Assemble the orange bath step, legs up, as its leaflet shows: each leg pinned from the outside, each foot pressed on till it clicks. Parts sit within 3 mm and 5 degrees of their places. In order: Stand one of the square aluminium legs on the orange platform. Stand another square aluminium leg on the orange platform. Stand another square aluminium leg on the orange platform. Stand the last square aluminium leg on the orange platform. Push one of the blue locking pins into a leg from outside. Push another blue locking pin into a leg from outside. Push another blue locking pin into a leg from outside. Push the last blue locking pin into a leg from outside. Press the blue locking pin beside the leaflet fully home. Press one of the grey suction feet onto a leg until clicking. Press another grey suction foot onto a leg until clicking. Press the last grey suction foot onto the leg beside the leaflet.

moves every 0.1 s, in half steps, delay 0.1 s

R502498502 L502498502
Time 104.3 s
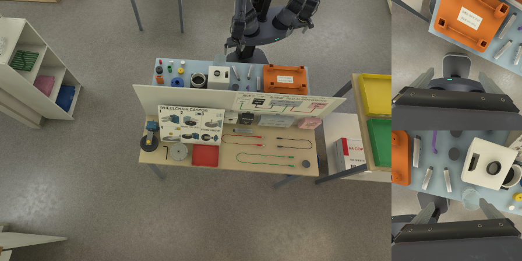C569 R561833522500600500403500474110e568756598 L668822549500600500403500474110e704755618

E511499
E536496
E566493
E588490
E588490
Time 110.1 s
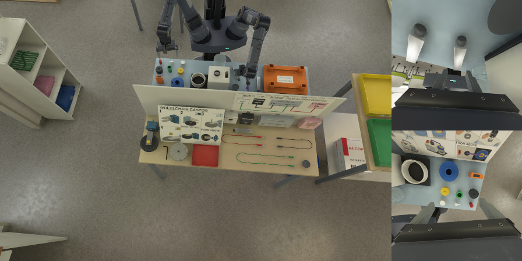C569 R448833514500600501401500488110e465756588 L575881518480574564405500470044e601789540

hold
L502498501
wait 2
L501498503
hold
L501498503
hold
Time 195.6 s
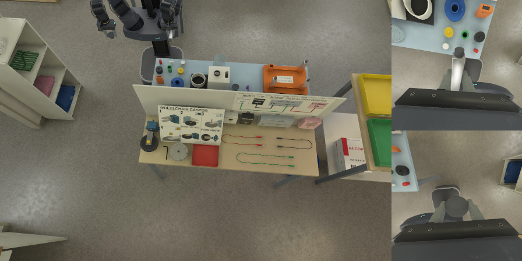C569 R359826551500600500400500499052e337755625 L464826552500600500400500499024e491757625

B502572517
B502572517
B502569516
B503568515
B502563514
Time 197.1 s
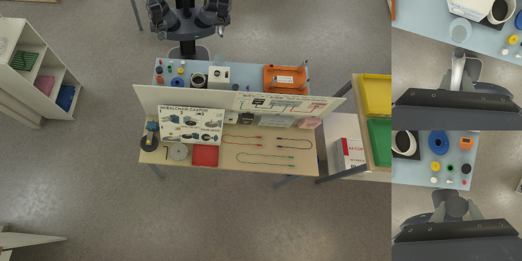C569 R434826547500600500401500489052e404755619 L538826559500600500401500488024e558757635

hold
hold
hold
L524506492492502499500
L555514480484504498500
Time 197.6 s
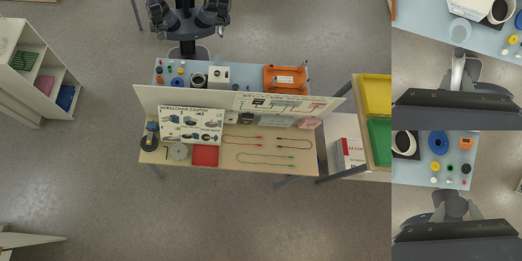C569 R434826547500600500401500489052e404755619 L540826558500600498401500489024e558757635

L580520471475506499500
L593522465469506497500
L597522465467506496500
L598522463467506496500
L595522464467506498500
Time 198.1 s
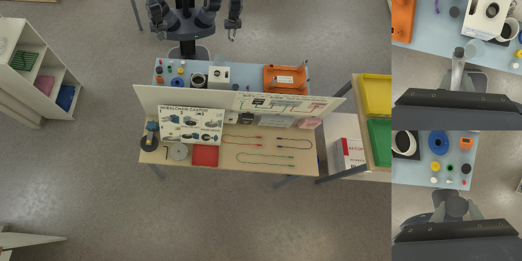C569 R434826547500600500401500489052e404755619 L566833548502596470400500495024e557757641

L598524463467506498500
L600522463465506497500
L598520463467506496500
L598520463467506496500
L598520463467506496500
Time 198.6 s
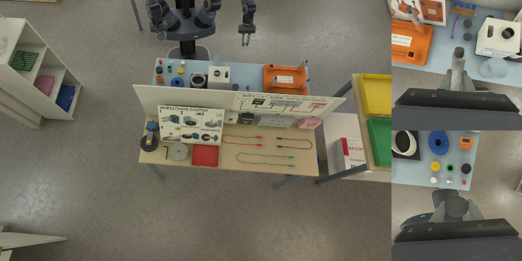C569 R434826547500600500401500489052e404755619 L589839540501585447400501500024e560758638

L600522463465506497500
L600520463465506497500
L598518463467506496500
L598518463467506496500
L595518464465506497500
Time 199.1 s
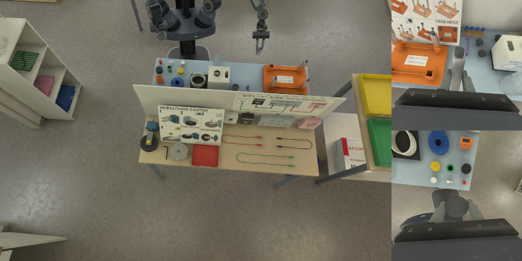C569 R434826547500600500401500489052e404755619 L617845529499564423400506505024e575767630

L597518465465506497500e590576494
L594518468467506498500
L584520470469506497500
L555528479477504498500
L526532489
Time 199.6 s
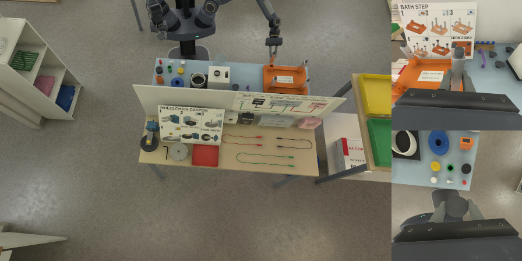C569 R435826547500600500401500489052e404755619 L638853522497544410401510508024e595787628

L506520496496500500500
L500506500
hold
hold
L496504500
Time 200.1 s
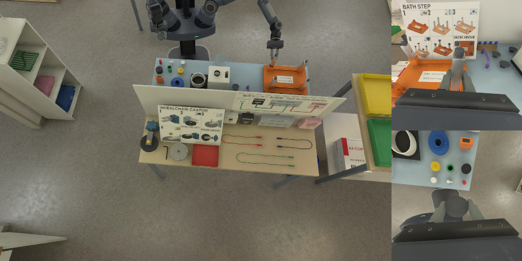C569 R435826547500600500401500489052e404755619 L639855522497543410401510508024e597790628

L494512500498500499500
L496514500
L497512501
L496506499497502501500
L496504500497502503500
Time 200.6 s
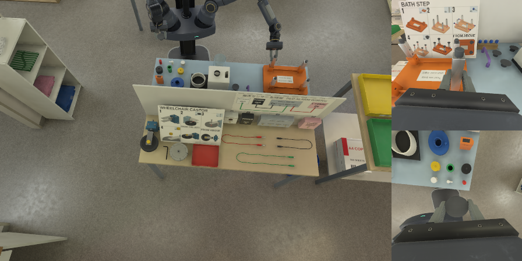C569 R435826547500600500401500489052e404755619 L638858522496542409401510508024e599793628

L499504502493500508500
L502508505491500512500
L506510507489500513500
L506510507489500513500
L502504505
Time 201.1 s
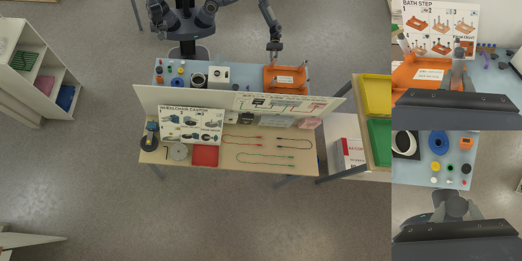C569 R435826547500600500401500489052e404755619 L640861523492534406400500508024e602799630

hold
L497496501
hold
L499500502
L497510501
L497522501
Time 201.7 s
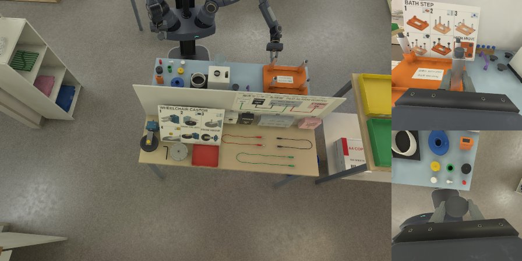C569 R435826547500600500401500489052e404755619 L640862523492534406400500508024e603800630

L497528501
L499530502
L499528502
L497524501
L497512501
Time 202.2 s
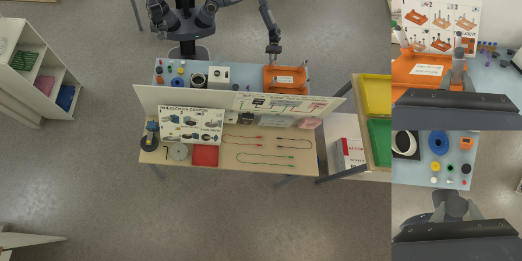C569 R435826547500600500401500489052e404755619 L640870523492534406400500508024e605805629

hold
hold
L497498501500500500520
hold
hold
hold
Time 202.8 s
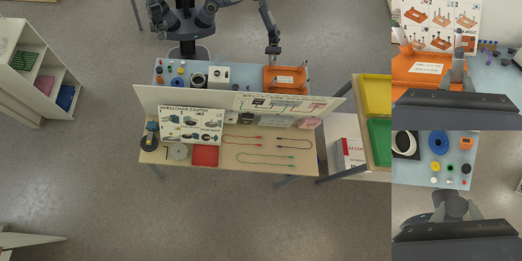C569 R435826547500600500401500489052e404755619 L640871523492534406400500508038e605806629

hold
hold
L499488513
L500470532
L487454544504500500500
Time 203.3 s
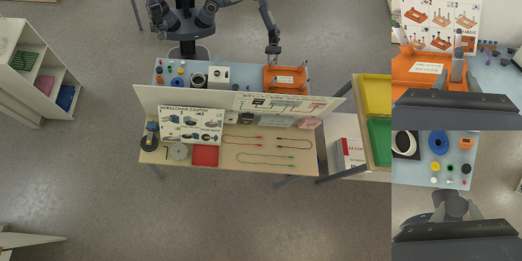C569 R435826547500600500401500489052e404755619 L640868525492534406400500508044e605803631

L463442546513498501500
L439440541519498501500
L426440536523498500500
L421442534526496499500
L417442532528496500500
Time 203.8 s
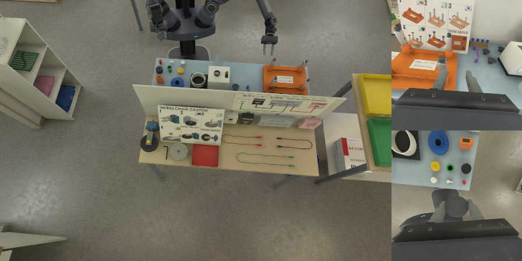C569 R435826547500600500401500489052e404755619 L625853536495549413400499505044e589778637

L417442532528498500500
L418440530528498500500
L417440532528496500500
L419442533525496501500
L419442533525498501500
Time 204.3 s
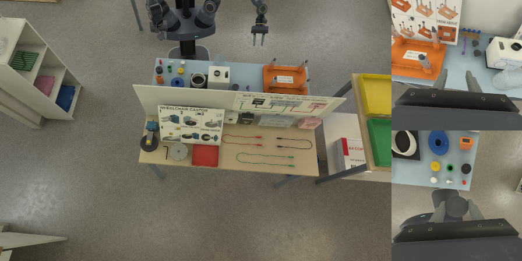C569 R434826547500600500401500489052e404755619 L604839543497568427400498501044e564760641

L418440535528498500500
L417444532528496500500
L411448526528496500500
L407464509527498502500
L406490487523498500500
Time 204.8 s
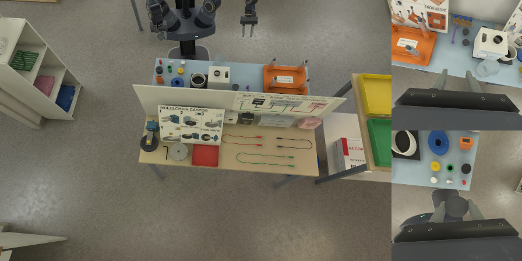C569 R434826547500600500401500489052e404755619 L579826549499585447400497497044e549755649

L410514467519498501500
L419532454513498501500
L433536453508500501500
L452530464506500500500
L470518478
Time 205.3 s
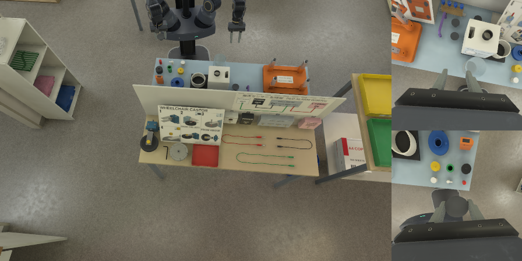C569 R435826547500600500401500489052e404755619 L563833539500590456400498496044e560758641

L487506491
hold
hold
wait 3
L501500503
hold
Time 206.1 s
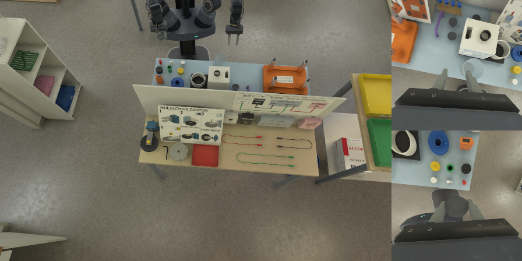C569 R434826547500600500401500489052e404755619 L561834538500590456400498496044e562759639

hold
hold
B500502499
B501507497
B502515494
B503524490
